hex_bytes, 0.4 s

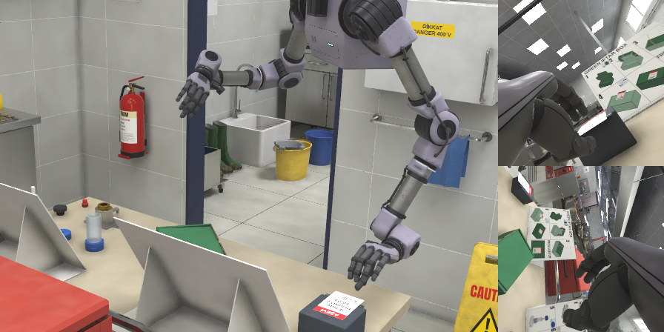R -170 475 1994, -51 74 -43, 33 -29 -90, 49, tips 15 15 124, 23 79 126, 5 79 125, -14 80 122, -35 80 109. L 293 763 1505, -50 61 -61, 37 79 49, 32, tips 15 -24 124, 23 -70 125, 5 -70 125, -13 -71 122, -33 -72 110. Base. Camera 857, 1 30 95, 100 -4 0

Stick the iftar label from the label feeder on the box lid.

8008008008008008007E28008008008008008008008008008008008008008008007B58237FC7EB77F7D6AC7800800800800800800800800800800800800800800800800800800
